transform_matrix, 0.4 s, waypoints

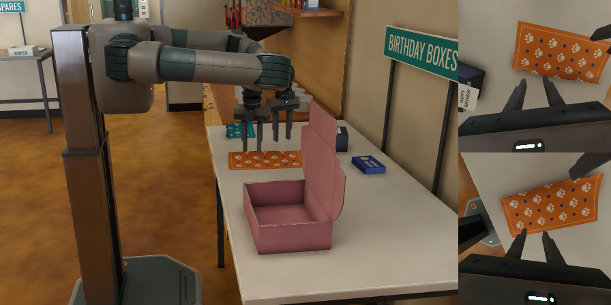R 487 -6 876, 0 0 -100, 92 -39 0, 42. L 627 113 875, 0 0 -100, -96 -29 0, 44. Base. Camera 254 -1580 1474, 9 93 -36, 100 -10 -1
right matrix: 0.393 0.920 0.000 0.487 0.920 -0.393 0.002 -0.006 0.002 -0.001 -1.000 0.876; gripper: 0.042
left matrix: 0.292 -0.956 0.005 0.627 -0.956 -0.292 -0.002 0.113 0.003 -0.004 -1.000 0.875; gripper: 0.044
base: 0.000 0.000 0.000

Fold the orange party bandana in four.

right matrix: 0.043 0.999 0.003 0.553 0.999 -0.043 0.001 -0.010 0.001 0.003 -1.000 0.873; gripper: 0.045
left matrix: -0.039 -0.999 -0.002 0.558 -0.999 0.039 -0.002 0.091 0.002 0.002 -1.000 0.872
